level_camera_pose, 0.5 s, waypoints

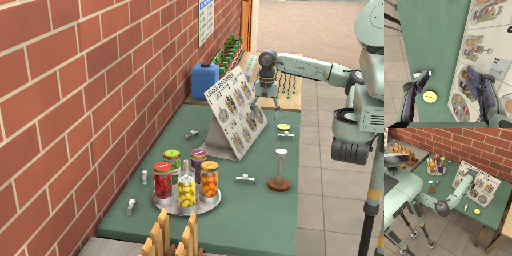R 297 732 1785, 0 100 -1, -97 0 24, 81. Base. Camera 848, 0 40 92, 100 1 0
R574683696500600499403500524081 B500500500

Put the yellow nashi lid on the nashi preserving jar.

R602698728499600500403500523082
